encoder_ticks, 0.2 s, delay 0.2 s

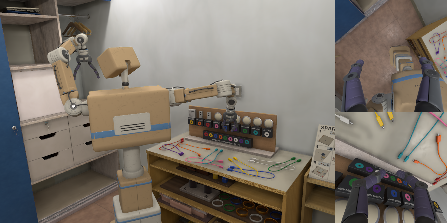R joints 73 128 -87 96 -62 13 0, 90 -696 175, 25 -8 -96, 46 89 5, 24, tips 0 -21 146, 0 20 147. L joints 161 13 -147 66 78 115 13, 333 197 588, 15 -1 -99, 0 -100 1, 126, tips 0 75 146, 0 -74 147. Torso joints 585. Base. Camera -1435 204 741, 93 -28 -23, -30 -95 -5
2878,3509,1053,3142,1341,2191,2042,24,0,-21,146,0,20,147,3881,2193,374,2797,2940,3356,2191,126,0,75,146,0,-74,147,585,0,0,2048

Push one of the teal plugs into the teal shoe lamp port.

3032,3436,764,3294,1520,1847,2424,24,0,-21,146,0,20,147,3882,2193,373,2797,2941,3355,2193,126,0,75,146,0,-74,147,585,0,0,2048
